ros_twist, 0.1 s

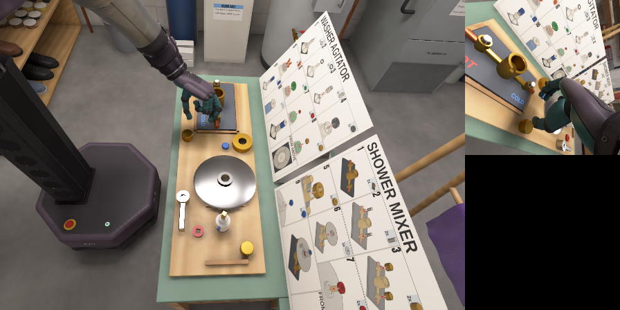R 487 -73 82, 0 -33 -94, 100 -6 2, 46, tips 15 17 124, 23 78 125, 6 76 125, -10 40 66, -22 40 59. Base. Camera 506 -571 668, 10 53 -84, 100 -4 9

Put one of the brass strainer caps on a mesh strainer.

twist: {linear: {x: -0.089, y: -0.067, z: -0.021}, angular: {x: 0.73, y: -0.09, z: -0.35}}
gripper: {position: 0.043}
thumb: {thumb_x: 0.010, thumb_y: 0.046, thumb_z: 0.001}
index: {index_x: 0.000, index_y: -0.027, index_z: 0.000}
middle: {middle_x: 0.000, middle_y: -0.039, middle_z: -0.001}
ring: {ring_x: 0.000, ring_y: 0.000, ring_z: 0.000}
little: {little_x: 0.000, little_y: 0.000, little_z: 0.000}
cmd_vel: {linear: {x: 0.000, y: 0.000}, angular: {z: 0.00}}
